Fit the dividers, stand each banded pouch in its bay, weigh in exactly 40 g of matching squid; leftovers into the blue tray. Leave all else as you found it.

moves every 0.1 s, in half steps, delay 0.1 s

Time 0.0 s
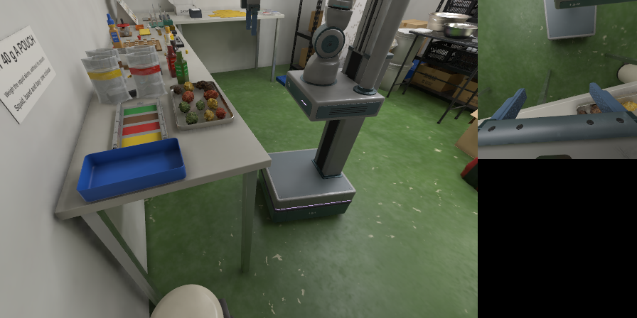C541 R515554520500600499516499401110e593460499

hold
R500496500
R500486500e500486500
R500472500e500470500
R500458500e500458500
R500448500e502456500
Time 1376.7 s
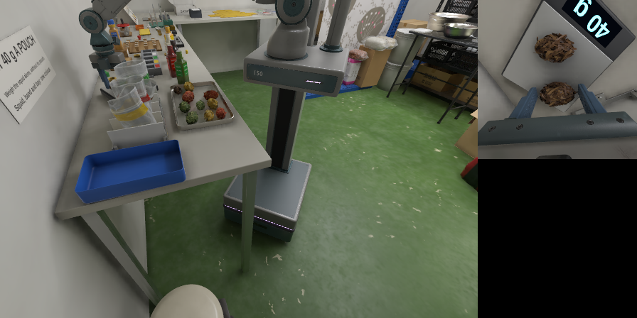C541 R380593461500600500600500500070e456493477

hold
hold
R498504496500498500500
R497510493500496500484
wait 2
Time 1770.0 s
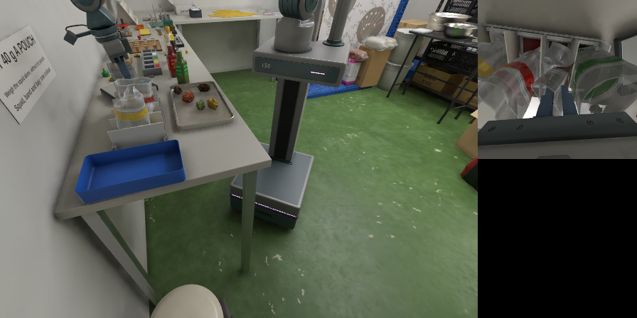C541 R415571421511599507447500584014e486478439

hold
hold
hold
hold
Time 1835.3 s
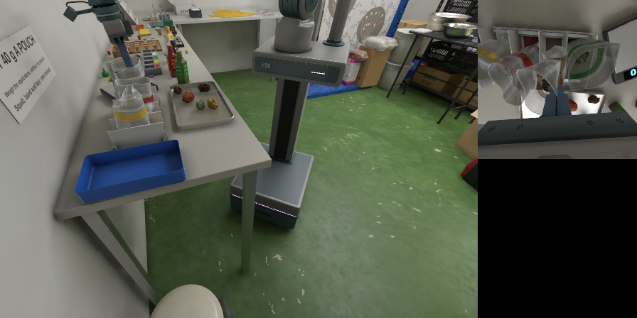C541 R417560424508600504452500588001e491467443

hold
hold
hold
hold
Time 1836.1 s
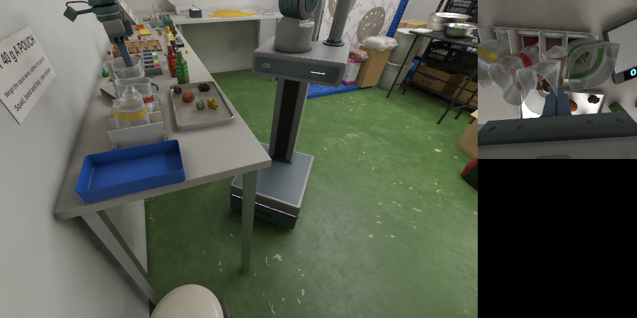C541 R417560424508600504452500588001e491467443

hold
hold
hold
hold
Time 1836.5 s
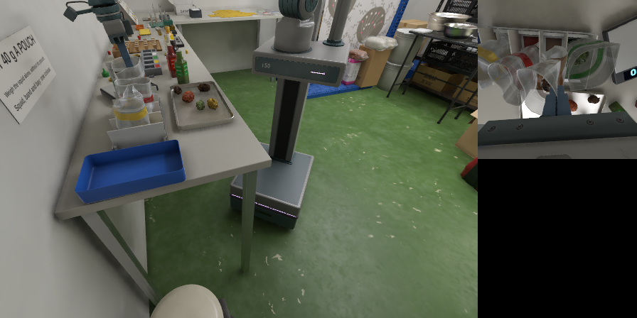C541 R417560424508600504452500588001e491467443

hold
hold
R497500499500484500500
R493502499500470500500
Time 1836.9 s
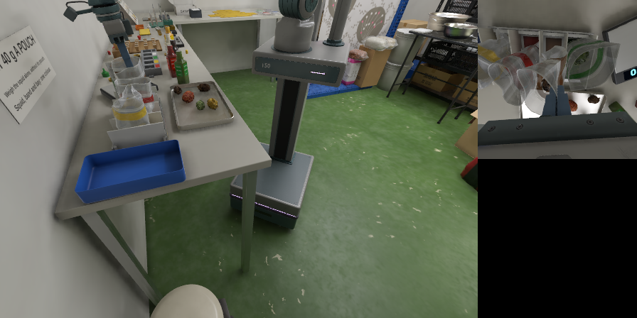C541 R417560424508600504452500588001e491467443

R491504500500462500500
R491504500500462500500
R493502499500462500500
R493502499500462500500
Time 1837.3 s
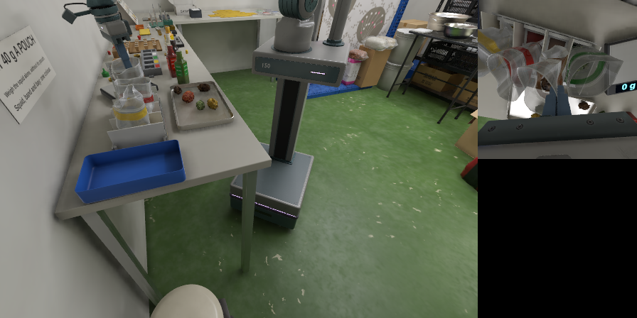C541 R415560424507600506433500574001e489468444

R493504499500462500500
R493504499500462500500
R493504499498462501500
R493502499498464501500
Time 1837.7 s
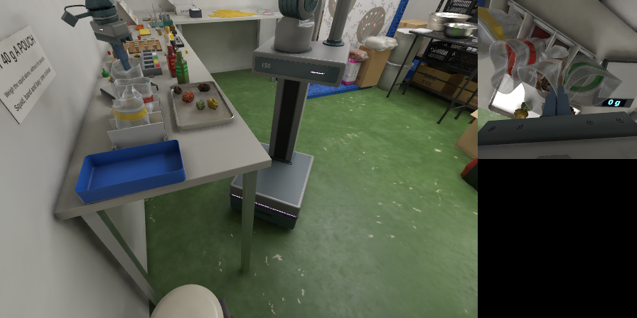C541 R414561424505600507416500554001e488469445

R493502499498464501500
R493502499498462501500
R495504498498462501500
R495502498500464500500
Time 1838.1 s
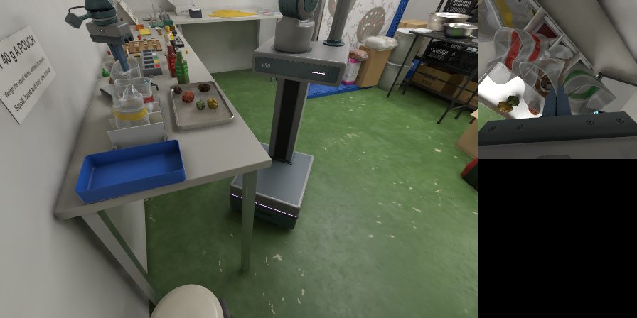C541 R412562423502600507404500530001e487469446

R497502497500478500500
hold
hold
hold
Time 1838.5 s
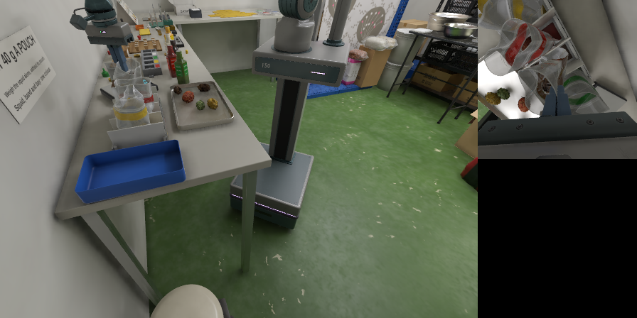C541 R412562423501600507401500513001e487469447

hold
hold
hold
hold
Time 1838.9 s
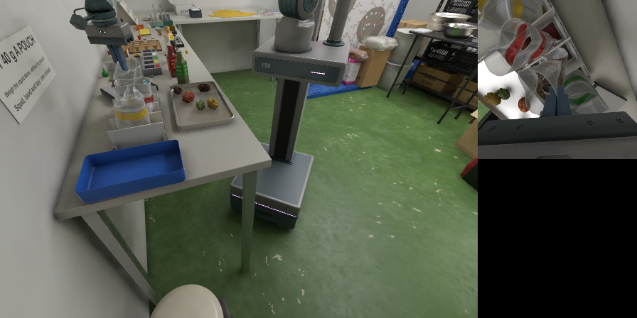C541 R412562423501600507401500513001e487469447

hold
hold
hold
hold
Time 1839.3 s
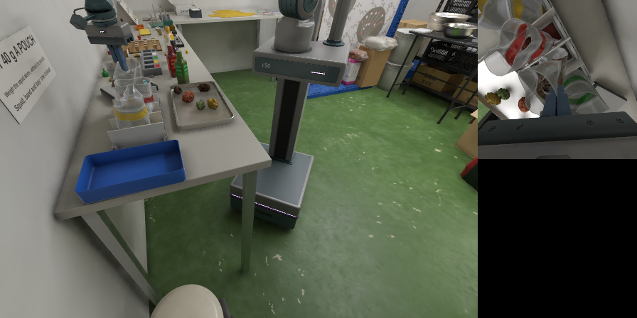C541 R412562423501600507401500514001e487469447

hold
hold
hold
hold
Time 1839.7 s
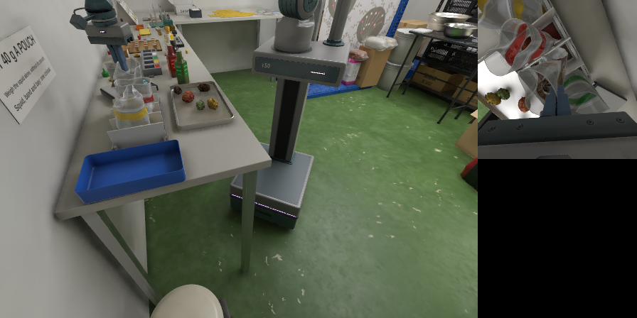C541 R412562423501600507401500514001e487469447

hold
hold
hold
hold
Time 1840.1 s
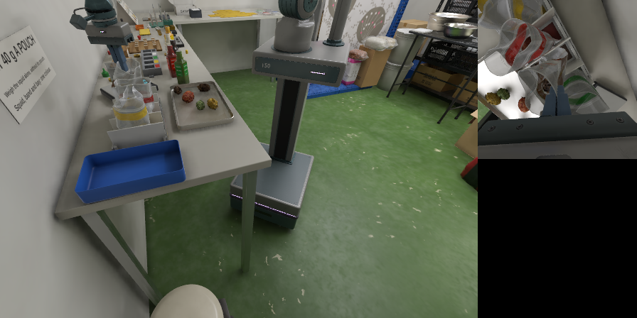C541 R412562423501600507401500514001e487469447

hold
hold
hold
hold
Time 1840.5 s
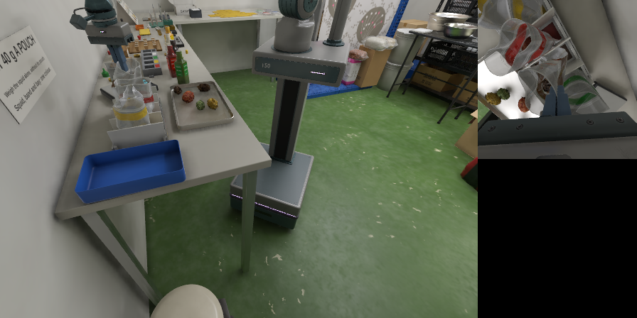C541 R412562423501600507401500514001e487469447

hold
hold
hold
hold
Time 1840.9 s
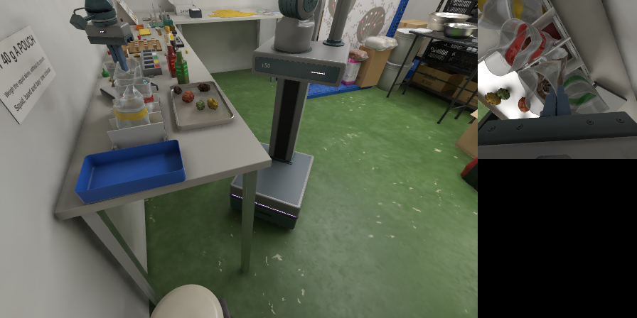C541 R412562423501600507401500514001e487469447

hold
hold
hold
hold
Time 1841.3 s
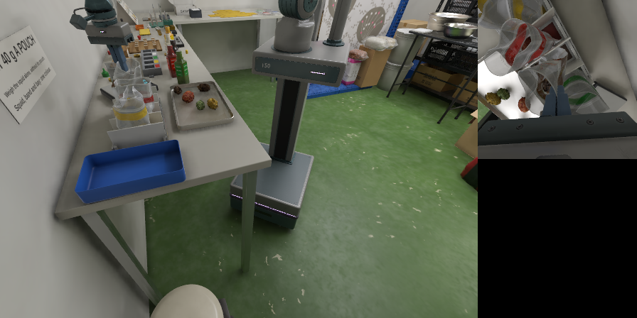C541 R412562423501600507401500514001e487469447

hold
hold
hold
hold
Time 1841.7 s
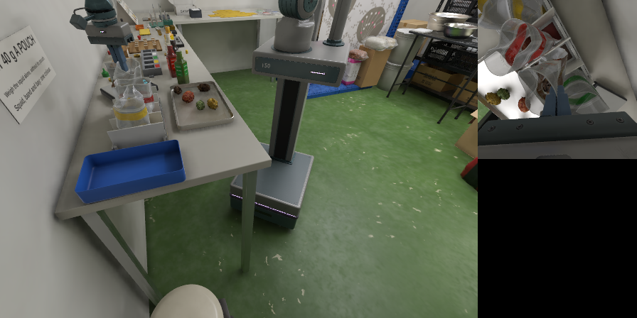C541 R412562423501600507401500514001e487469447

hold
hold
hold
hold
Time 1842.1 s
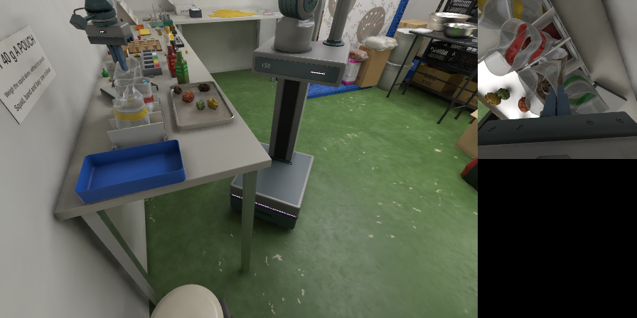C541 R412562423501600507401500514001e487469447

hold
hold
hold
hold
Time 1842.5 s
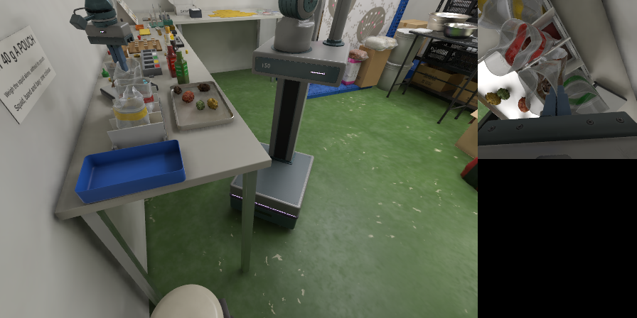C541 R412562423501600507401500514001e487469447

hold
hold
hold
hold
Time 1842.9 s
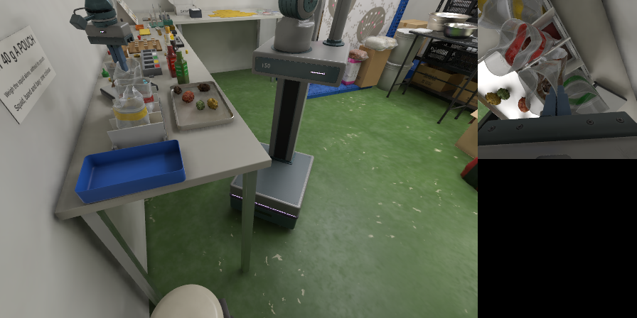C541 R412562423501600507401500514001e487469447

hold
hold
hold
hold
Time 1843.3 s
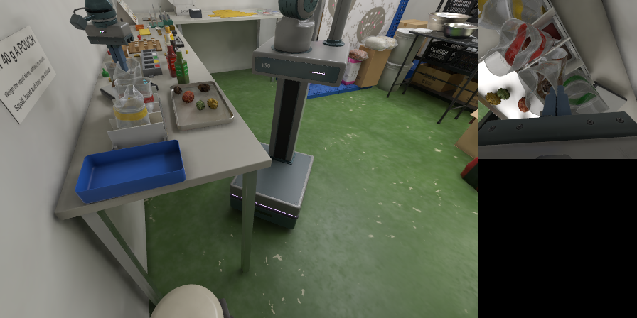C541 R412562423501600507401500514001e487469447

hold
hold
hold
hold
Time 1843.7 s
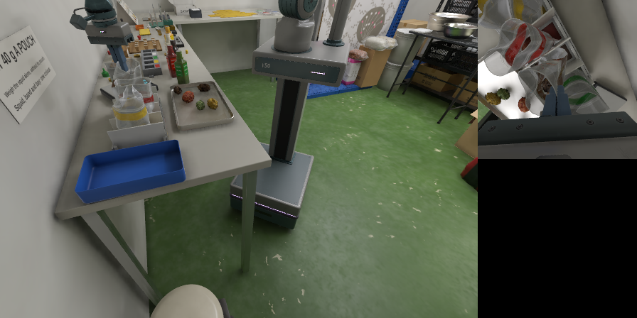C541 R412562423501600507401500514001e487469447

hold
hold
hold
hold
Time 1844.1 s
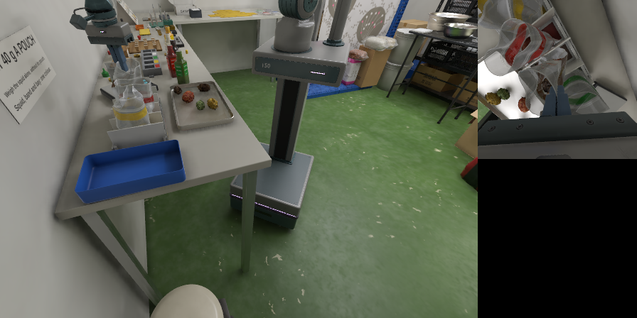C541 R412562423501600507401500514001e487469447

hold
hold
hold
hold
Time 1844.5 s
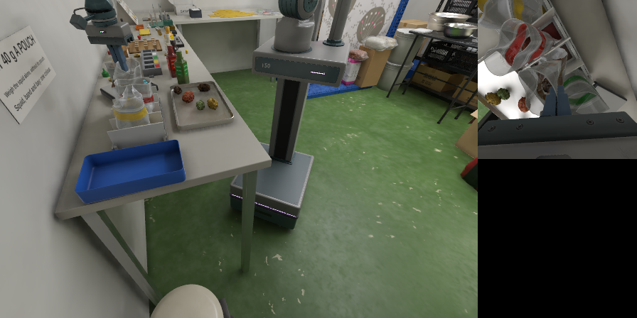C541 R412562423501600507401500514001e487469447

hold
hold
hold
hold
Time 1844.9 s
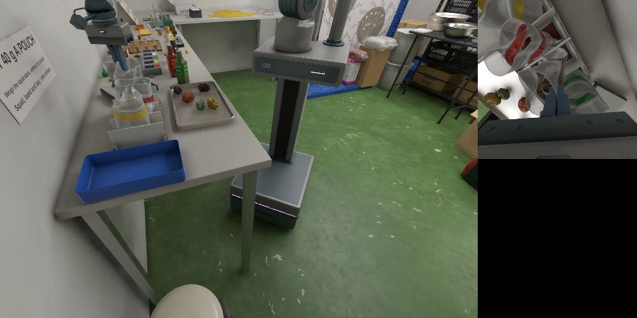C541 R412562423501600507401500514001e487469447

hold
hold
hold
hold
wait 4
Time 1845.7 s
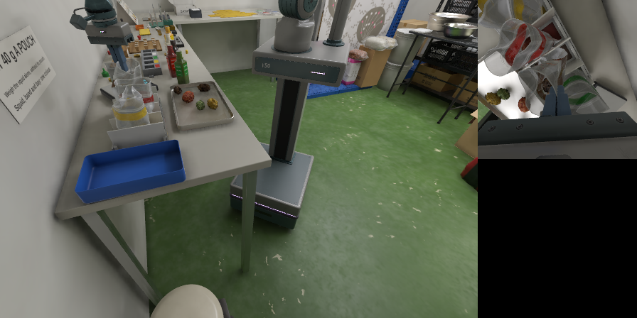C541 R412562423501600507401500514001e487469447

hold
hold
hold
hold
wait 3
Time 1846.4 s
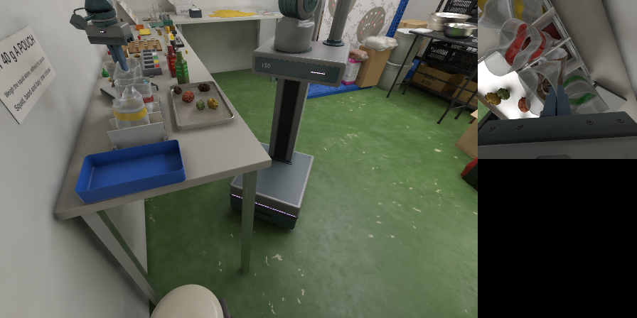C541 R412562423501600507401500514001e487469447

hold
hold
hold
hold
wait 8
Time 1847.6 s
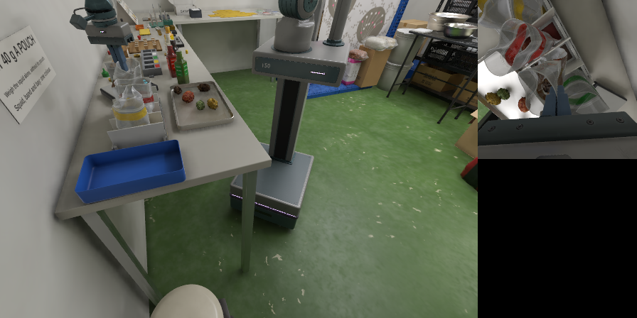C541 R412562423501600507401500514001e487469447

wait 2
R499500503500512500500
R499500503500526500500
R499500503500536500500
R501498502500536500500
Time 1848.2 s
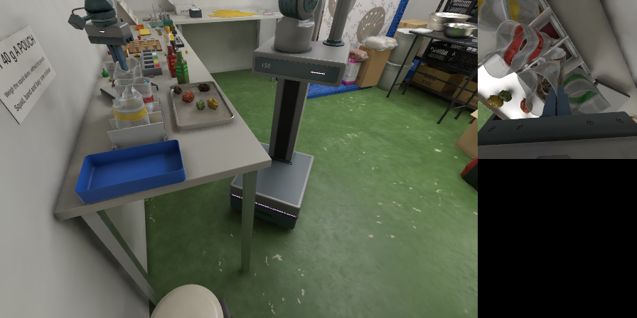C541 R412562423502600507402500522001e487470447

R500498504500536500500
R501500502500536500500
R499500503500536500500
R501500502500532500500
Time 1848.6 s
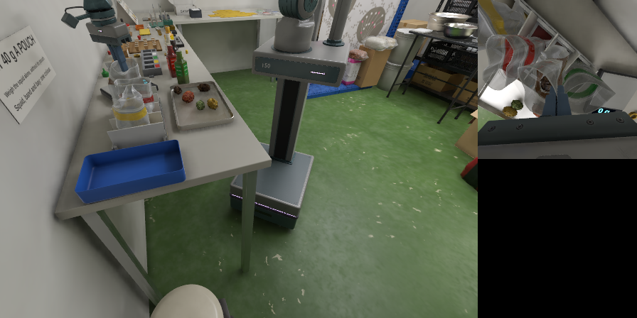C541 R411562424503600506411500546001e487471445

R500500504500520500500
R501500502500508500500
hold
R500500500
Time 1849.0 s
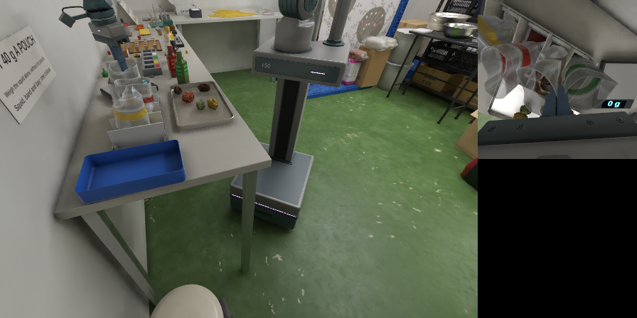C541 R411562424504600506419500559001e487471445

hold
hold
hold
hold
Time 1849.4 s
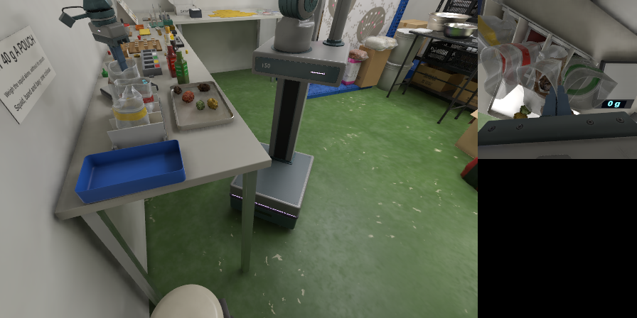C541 R411562424504600506419500559001e487471445

hold
hold
hold
hold
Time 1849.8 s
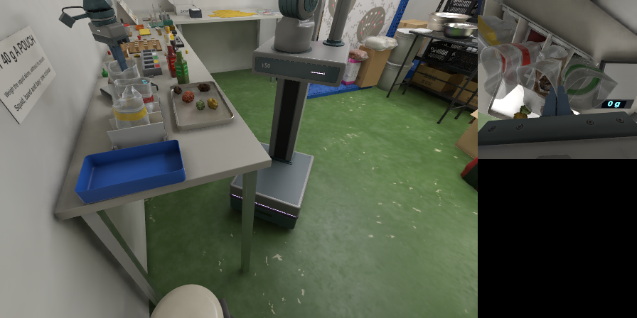C541 R411562424504600506419500559001e487471445

hold
hold
hold
hold
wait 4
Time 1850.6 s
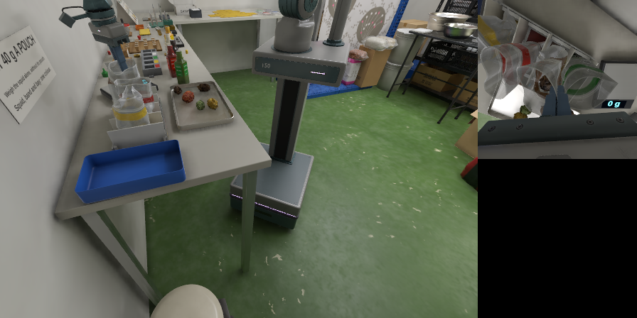C541 R411562424504600506419500559001e487471445

hold
hold
hold
hold
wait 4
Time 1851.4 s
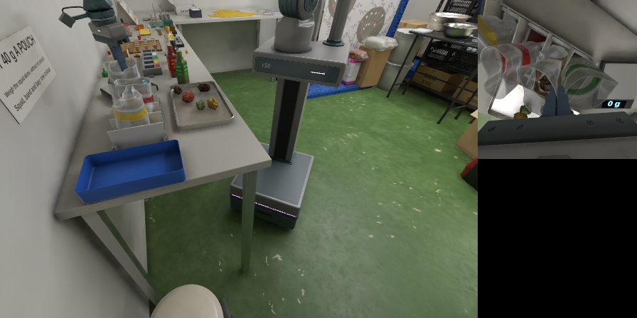C541 R411562424504600506419500559001e487471445

hold
hold
hold
hold
hold
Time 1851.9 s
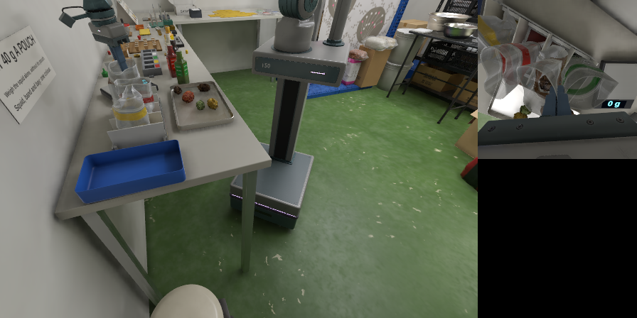C541 R411562424504600506419500559001e487471445

hold
hold
hold
hold
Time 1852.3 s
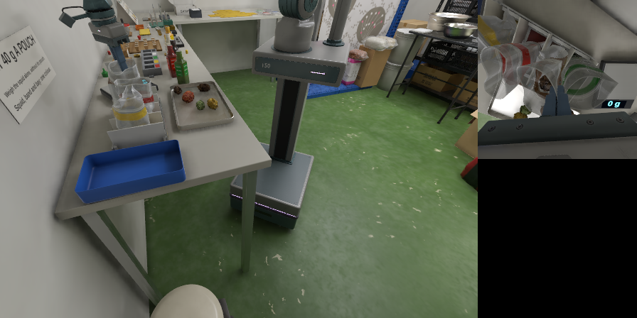C541 R411562424504600506419500559001e487471445

hold
hold
hold
hold
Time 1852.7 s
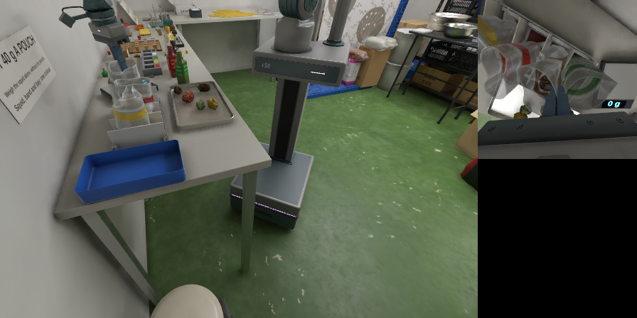C541 R411562424504600506419500559001e487471445

hold
hold
hold
hold
hold
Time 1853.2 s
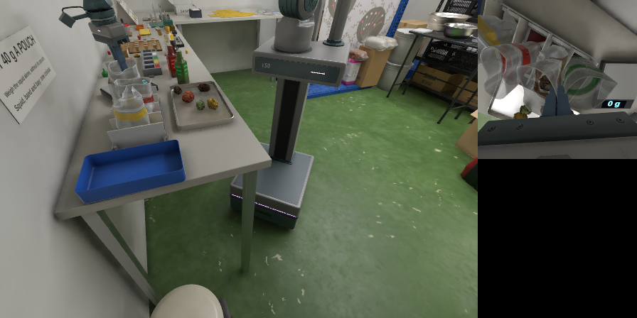C541 R411562424504600506419500559001e487471445

hold
hold
hold
hold
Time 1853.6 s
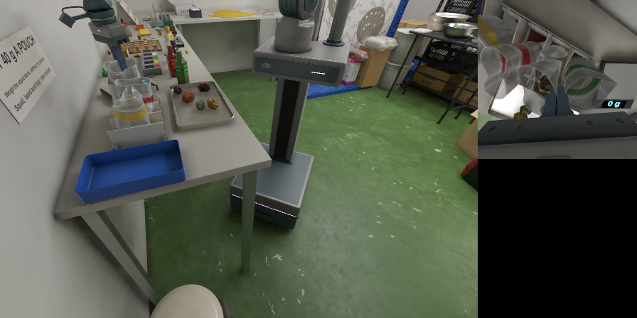C541 R411562424504600506419500559001e487471445

hold
hold
hold
hold
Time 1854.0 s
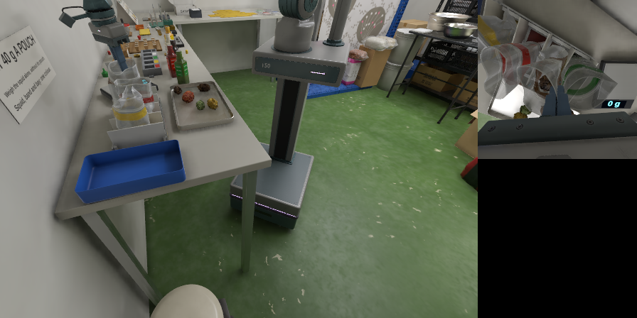C541 R411562424504600506419500559001e487471445

hold
hold
hold
hold
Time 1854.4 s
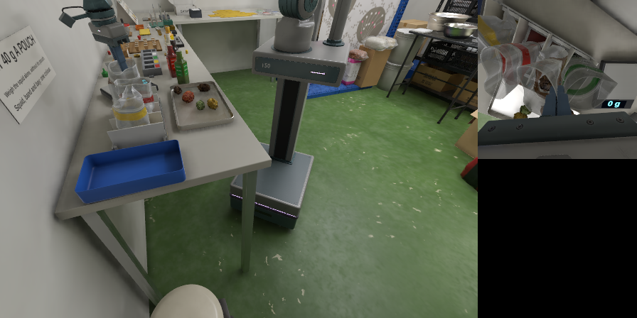C541 R411562424504600506419500559001e487471445

hold
hold
hold
hold
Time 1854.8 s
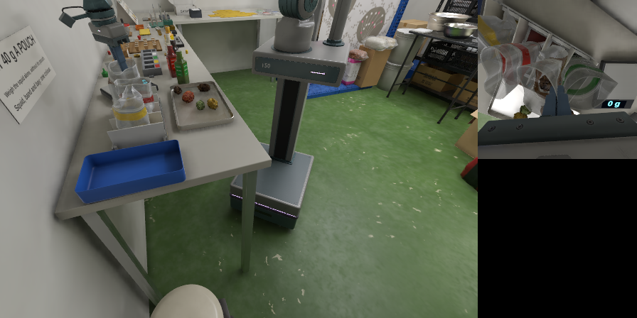C541 R411562424504600506419500559001e487471445

hold
hold
hold
hold
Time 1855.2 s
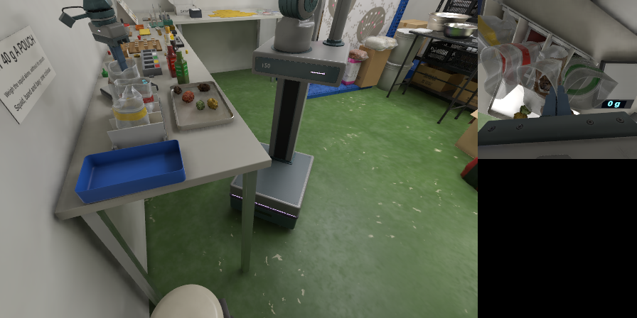C541 R411562424504600506419500559001e487471445

hold
hold
hold
hold
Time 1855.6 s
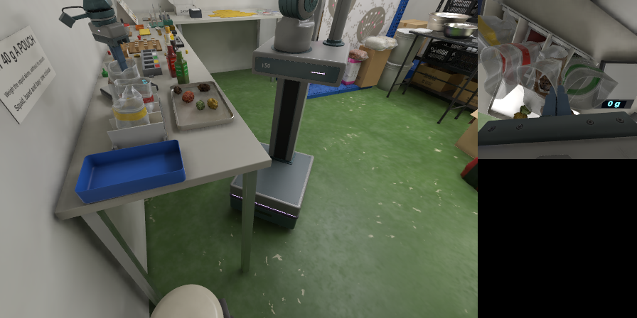C541 R411562424504600506419500559001e487471445

hold
hold
hold
hold
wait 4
